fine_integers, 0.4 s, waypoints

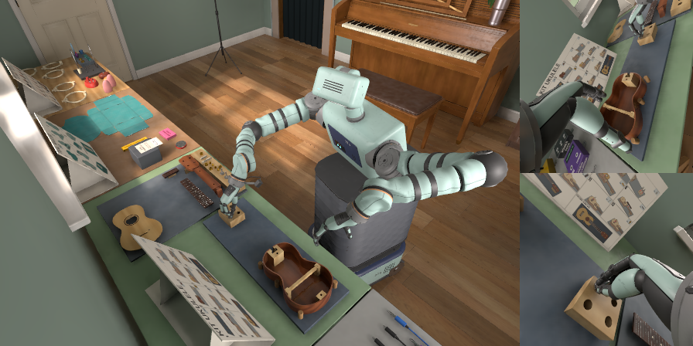R 667 5 71, 1 8 -100, 97 24 3, 0, tips 13 36 104, 21 45 105, 5 42 105. L 472 361 200, 0 0 -100, -94 34 0, 81, tips 13 10 103, 18 -89 104, 3 -90 105. Base. Camera 885 831 1003, -29 -69 -66, -90 44 -7
66726,465,7055,-19188,-24413,-1060,0,1273,3601,10437,2060,4497,10506,497,4157,10486,47161,36065,19995,-17966,25744,39,8060,1275,1032,10332,1777,-8903,10426,344,-8951,10525,0,0,0

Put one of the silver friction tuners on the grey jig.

66730,469,7061,-19189,-24414,-1059,1213,1272,2479,10440,2045,5305,10508,497,5379,10491,47157,36055,20005,-17960,25732,59,8060,1275,1032,10332,1780,-8903,10426,344,-8951,10525,2,8,-2
